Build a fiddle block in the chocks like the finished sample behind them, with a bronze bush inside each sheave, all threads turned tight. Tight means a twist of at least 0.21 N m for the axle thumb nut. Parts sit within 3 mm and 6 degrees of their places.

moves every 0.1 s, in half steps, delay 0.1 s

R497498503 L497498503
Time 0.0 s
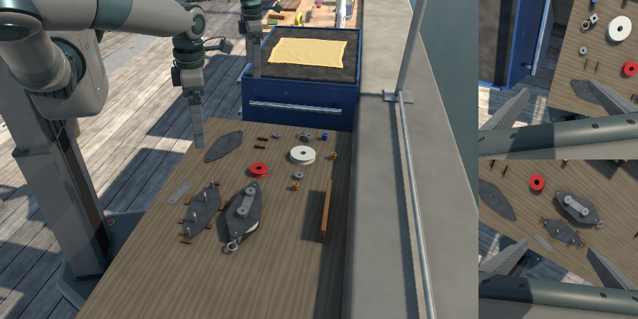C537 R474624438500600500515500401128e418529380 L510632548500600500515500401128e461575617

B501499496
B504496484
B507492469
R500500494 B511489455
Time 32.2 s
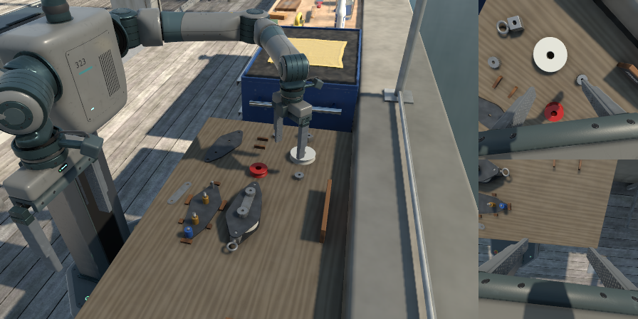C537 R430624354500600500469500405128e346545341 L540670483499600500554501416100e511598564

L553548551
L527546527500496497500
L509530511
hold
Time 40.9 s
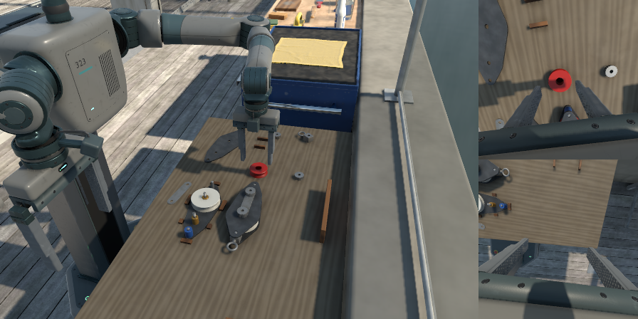C537 R430624354500600500469500405128e346545341 L511676472499600500596501473074e511604557

L500506503
hold
hold
hold
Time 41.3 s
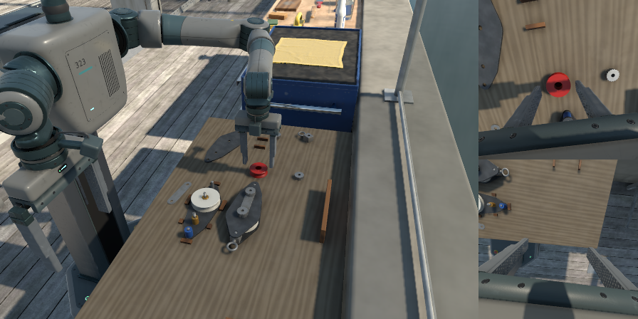C537 R430624354500600500469500405128e346545341 L512678472500600500596500473074e511604558

hold
L497514500
L499528499
L499538499
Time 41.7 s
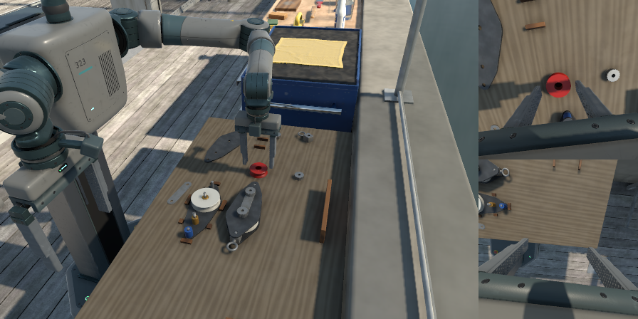C537 R430624354500600500469500405128e346545341 L512680472500600500596500473074e511605557

L500534500501500499500
L499522501
hold
hold
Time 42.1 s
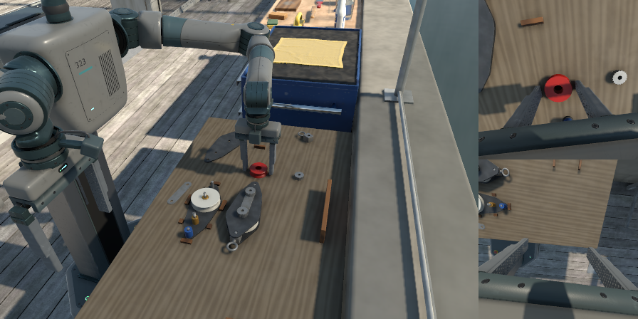C537 R430624354500600500469500405128e346545341 L512685472500600501596500473074e511608556

L497498503500498500460
L497498503500500500460
L499498501500500500460
L499498501500500500490
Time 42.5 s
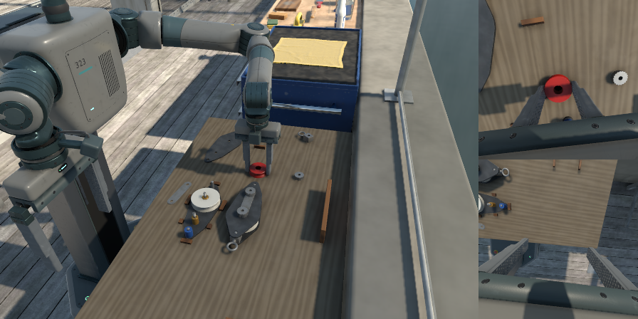C537 R430624354500600500469500405128e346545341 L512685472500600501596500473056e511608556

L499498501500500500490
L500498503500500500490
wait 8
L497476503
L496450499
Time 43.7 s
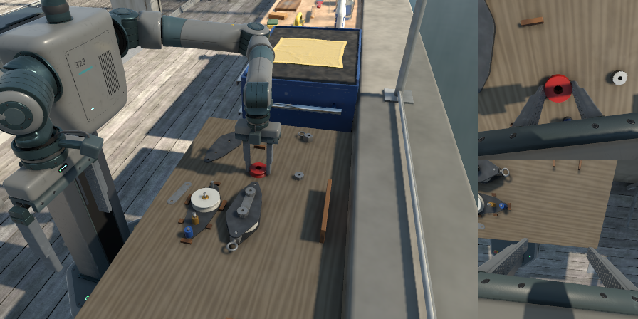C537 R430624354500600500469500405128e346545341 L512684472500600501596500473056e511608556

L484422482e506456484
L464412462e508446459
L440428435
L424454414500500500500
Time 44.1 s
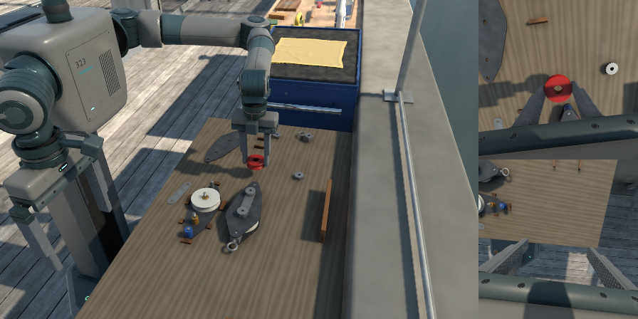C537 R430624354500600500469500405128e346545341 L507671466500600500596500473056e512600551

L413478402
L410490396
L409496395
L409498395
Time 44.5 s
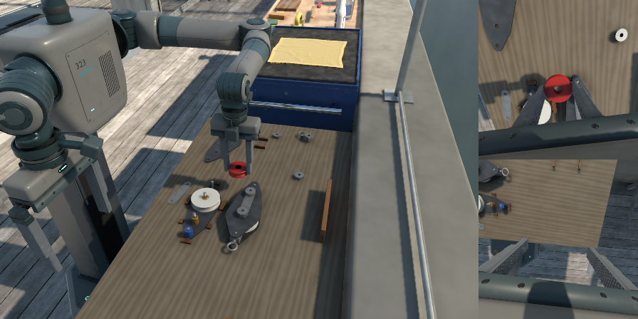C537 R430624354500600500469500405128e346545341 L493669449500600501596500473056e511599532

L409498395
L408498397
L409498398
L412500401
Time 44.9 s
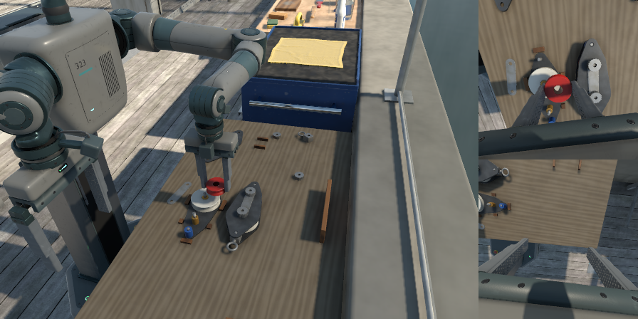C537 R430624354500600500469500405128e346545341 L477669431500600501596500474056e505600511

L427510417
L446518440
L470518467
hold
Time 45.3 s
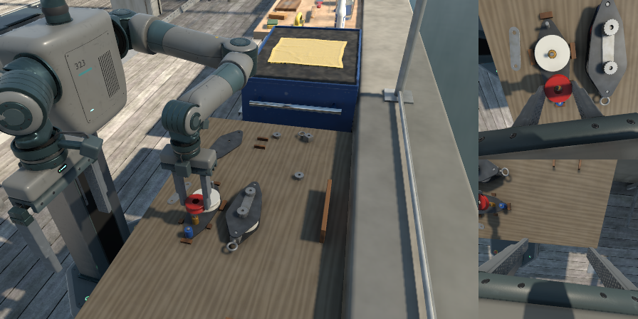C537 R429624354500600500469500405128e346545341 L467671419500600501596500473056e499601498

L494502497
hold
hold
hold
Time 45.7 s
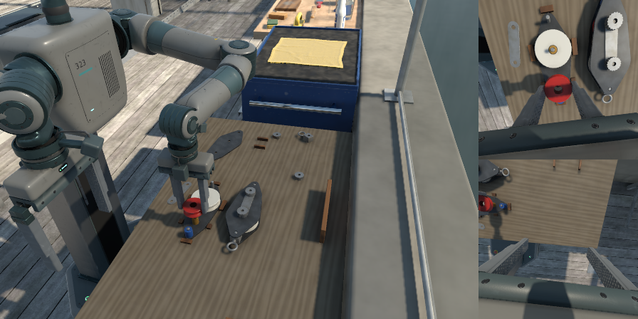C537 R430624354500600500469500405128e346545341 L467672419500600500596500473056e498602497

L499514501
L497530500499500501500
L496538502
L499536501
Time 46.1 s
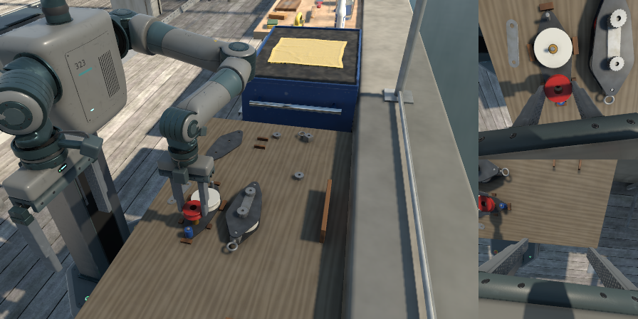C537 R430624354500600500469500405128e346545341 L466676418499600500596501473056e498605497

L500536503499500499500
L499540501
L497542503
L499540501
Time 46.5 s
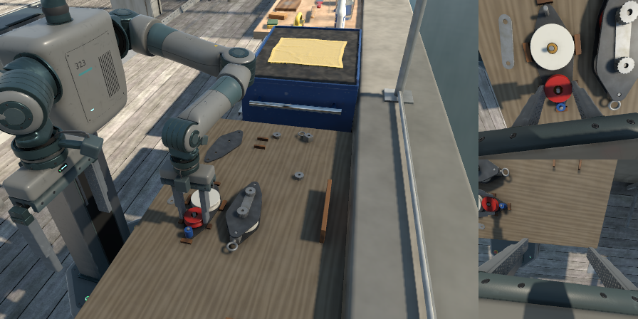C537 R430624354500600500469500405128e346545341 L466683418500600500596500473056e498609497

L497526503
hold
hold
hold
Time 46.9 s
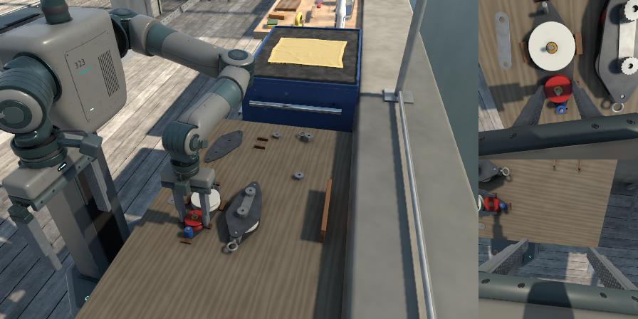C537 R429624354500600500469500405128e346545341 L466684418500600500596500473056e497609497

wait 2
L499510504
L499502504
L499500504
L499500504500500500512
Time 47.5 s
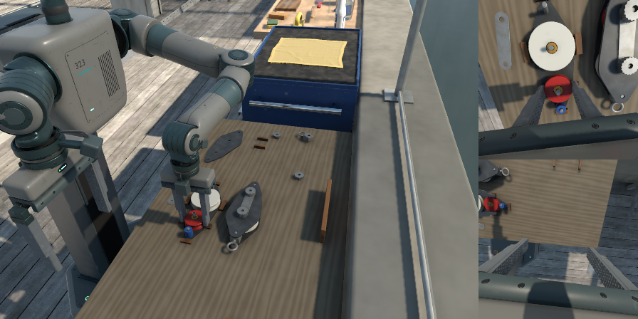C537 R430624354500600500469500405128e346545341 L466684418500600500596500473056e498609498

hold
hold
hold
L499494501
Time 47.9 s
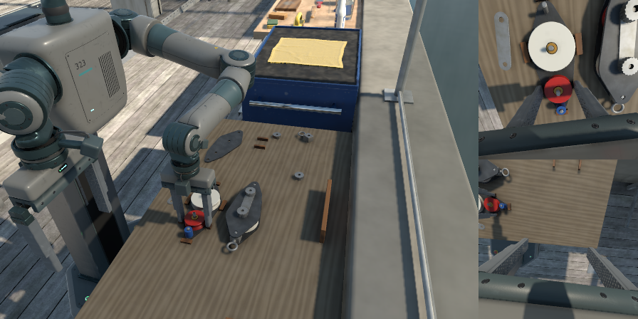C537 R430624354500600500469500405128e346545341 L466684418500600500596500473068e498609498

R497498503 L499476501
L502452504500498500500
L517428520500496500500
L534418542500490500500
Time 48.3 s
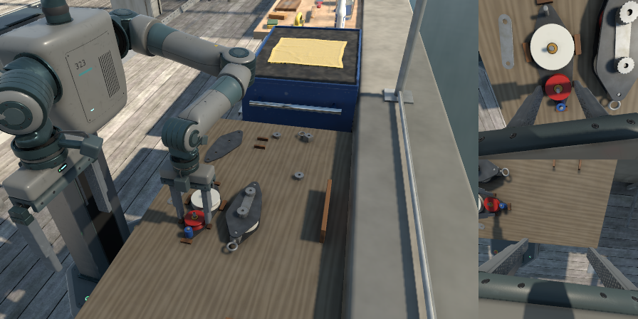C537 R430624354500600500469500405128e346545341 L467678419500600500597500474068e499605498

L560434568500484500500
L575460587500480500472
L587484598501476501500
L590494601501476501500
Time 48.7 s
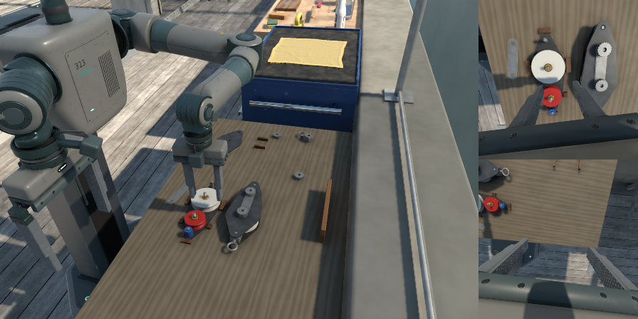C537 R430624354500600500469500405128e346545341 L479669431500600499599500484040e506600513

L591496602500474500500
L591498602500474500500
L592498603500474500500
L592500603500474500500
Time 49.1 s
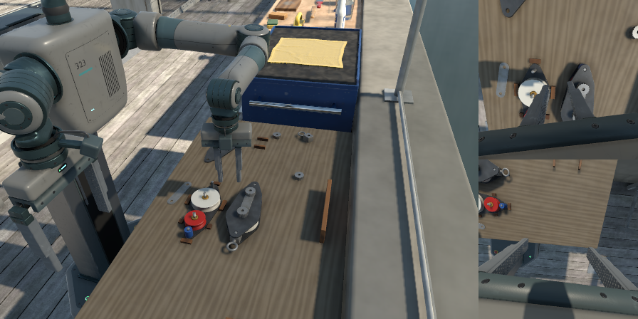C537 R430624354500600500469500405128e346545341 L494669448500600499600500499040e511600532

L592500603500474500500
L590500604501474499500
L590498604501474499500
L591498602501476499500
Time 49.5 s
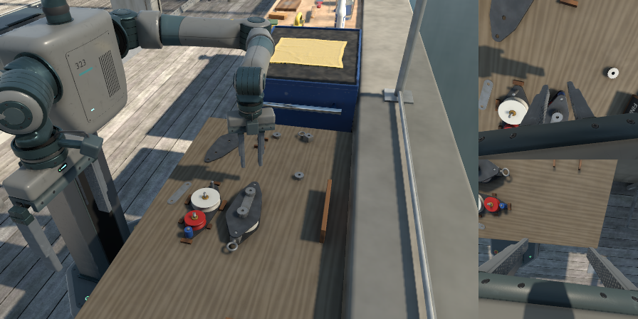C537 R430624354500600500469500405128e346545341 L510669465500600499599500515040e512600551

L592498603500476500500
L591498602500474500500
L591500602500474500500
L591500602500474500500e488494570
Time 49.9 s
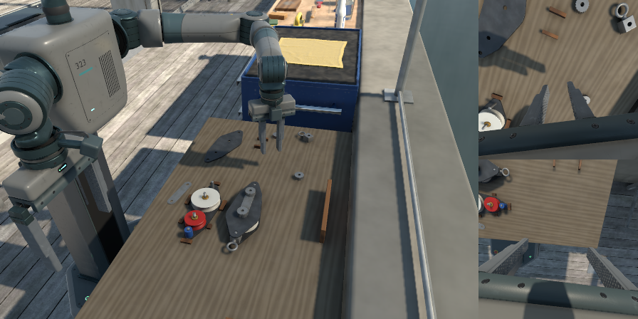C537 R430624354500600500469500405128e346545341 L526669482500600499596501529040e511600566

L592500603501474499500e487488564
L591498605501474499500e487488559
L590498604501474499500
L591498602500476500500
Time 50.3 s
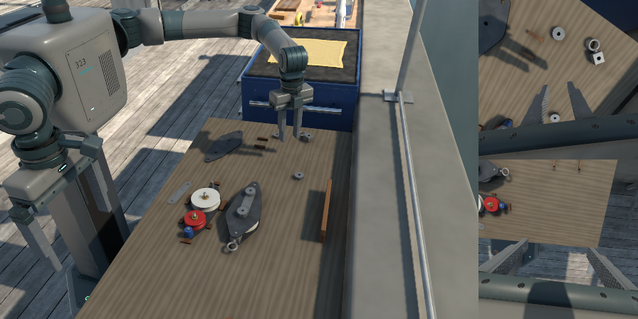C537 R429624354500600500469500405128e346545341 L542670499500600500590500543040e508598577

L588510599500474500500
L582524594500476500500
L560542568501478499500
L536550544501484499500
